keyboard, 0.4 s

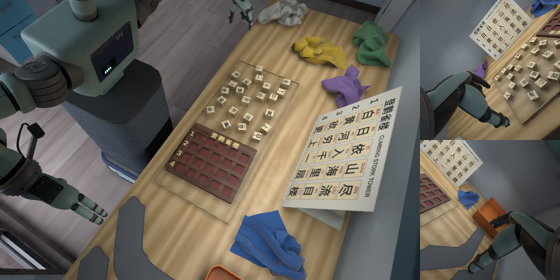R -264 496 125, 0 100 0, 87 0 -48, 81, tips 13 -10 103, 18 89 104, 3 90 105. L 112 590 830, 0 100 0, -86 0 50, 48, tips 13 2 104, 13 -80 105, 5 -37 63. Base. Camera 1580, -1 87 48, 100 1 0

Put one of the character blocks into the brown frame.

L> a2 f43 s20 e5 x23 thumb 1 -13 -1 index 1 13 -1 middle 1 0 -1
